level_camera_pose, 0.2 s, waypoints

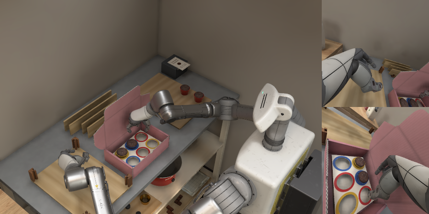R -60 1385 1363, -3 98 18, -99 -1 -10, 39, tips 12 13 134, 16 88 136, 7 47 77, -11 44 68. L -291 1291 1124, 33 56 76, 91 1 -41, 34, tips 13 -16 134, 16 -85 136, 6 -47 80, -11 -44 72. Base. Camera 1501, 2 67 74, 100 -4 0
R485846591497598518401499490039t500500500i500500500m500500500r500500500 L427823531533556576591501459034t500500500i500500500m500500500r500500500 B500500500

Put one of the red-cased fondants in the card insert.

R496846602499598517400500493037t500501500m500500502r500500503 L428823531533556576591501459034m500500499r500501500
